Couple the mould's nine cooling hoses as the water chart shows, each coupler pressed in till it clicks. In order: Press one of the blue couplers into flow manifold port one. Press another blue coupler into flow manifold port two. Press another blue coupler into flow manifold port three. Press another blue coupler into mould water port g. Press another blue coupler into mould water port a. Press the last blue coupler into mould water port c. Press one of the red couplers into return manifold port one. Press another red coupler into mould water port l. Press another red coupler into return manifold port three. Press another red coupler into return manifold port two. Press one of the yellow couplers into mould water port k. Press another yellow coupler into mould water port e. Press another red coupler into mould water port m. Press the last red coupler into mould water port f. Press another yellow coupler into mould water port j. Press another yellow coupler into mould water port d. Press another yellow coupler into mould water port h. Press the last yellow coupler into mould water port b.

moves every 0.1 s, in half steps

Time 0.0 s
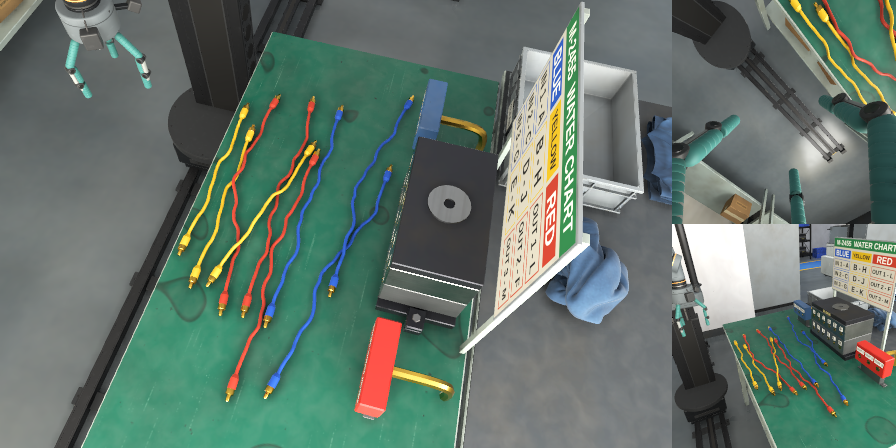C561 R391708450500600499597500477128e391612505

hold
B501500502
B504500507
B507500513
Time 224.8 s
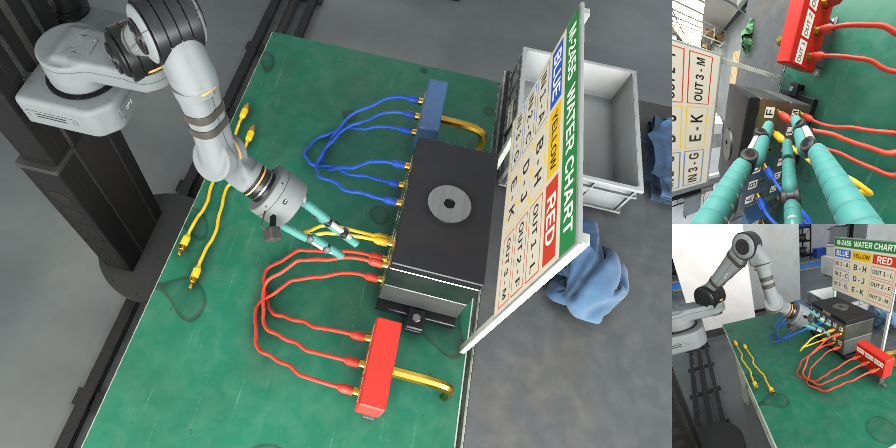C561 R517720361577557473444541428033e449622395

R433498518500532500500
R432504516500536500500e490492556
R432506516500538500500e491498565
R433510518501538502500e494502563
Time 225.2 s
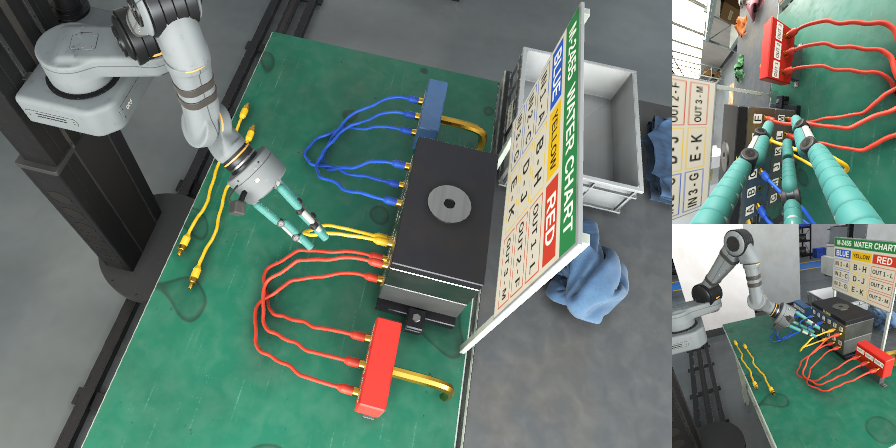C561 R502720365568557454428542445033e446620406

R432518516499538503500e497510563
R431526515499540503500
R431534517500540500500
R431540517500540500500
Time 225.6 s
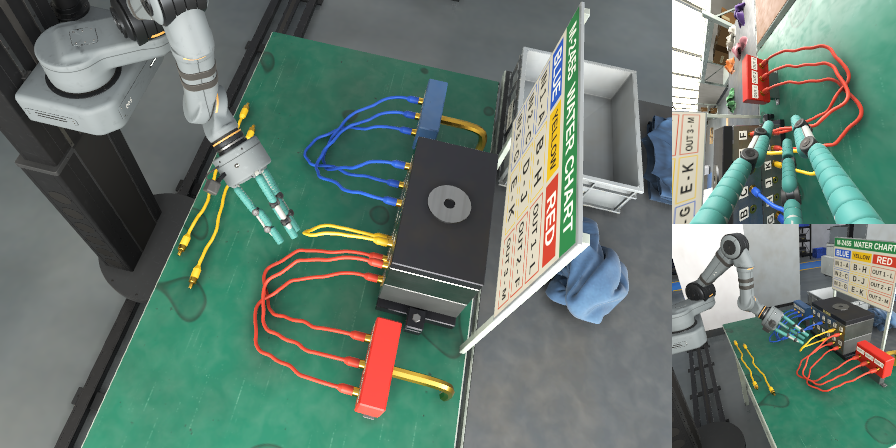C561 R488725368553557437416542467033e446624416

R430542516499540503500
R430542516499538503500
R429542519499538503500
R430542516498540501500
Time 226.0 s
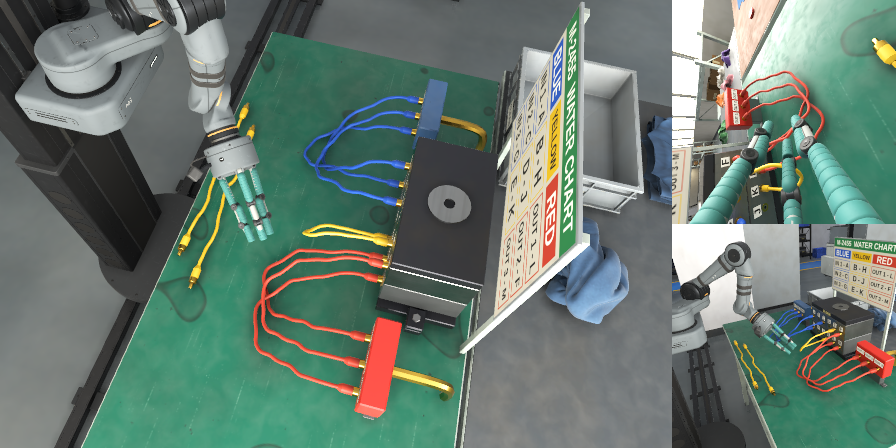C561 R473734372534557425409541491033e451632422

R430542516500540500500
R431542517501540502500
R431542517499540503500
R432542519498538501500
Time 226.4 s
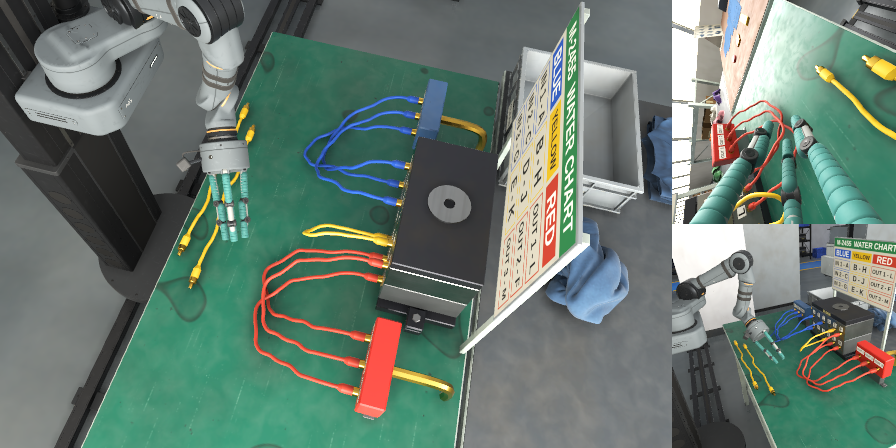C561 R458743375512557419410541516033e456641428

R432542519500538500500
R433540518501538502500
R440536517501534502500
R452528514500528500500
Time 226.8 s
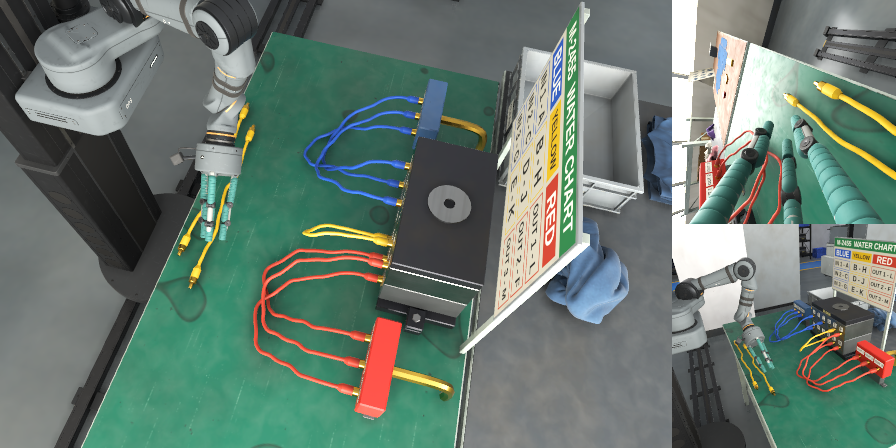C561 R445751378490557419418541539033e461650431

R466520510500520500500
R482512504501510502500
hold
hold
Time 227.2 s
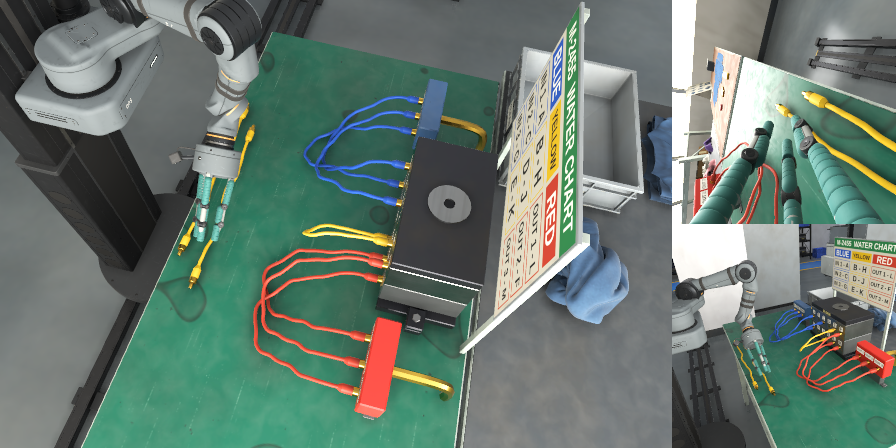C561 R441753379485557420420541544033e462653431

hold
R499500494
R496504486500502500500
R492508472
R490510461500502500500
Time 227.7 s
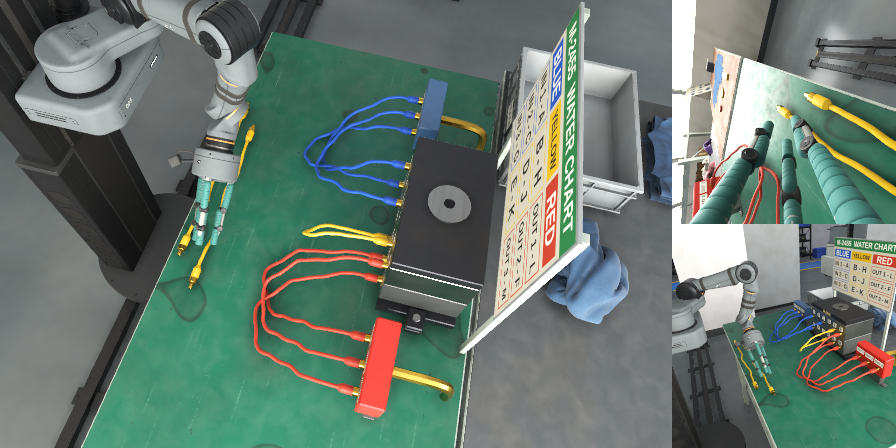C561 R440754376484557420421541545033e462654428

R489514453500502500500
R490516450500504500500
R490516454
R493520462
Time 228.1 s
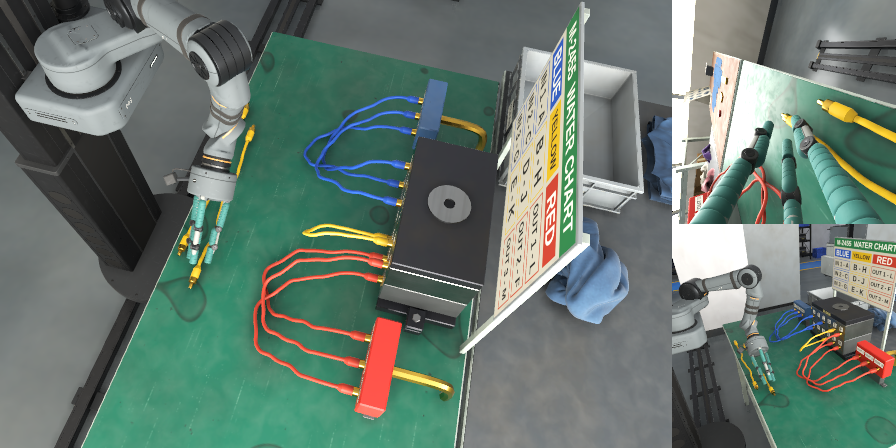C561 R438757366482557420422541547033e459657418

R493522474499500498500
R495524484
R499522494
R501518497
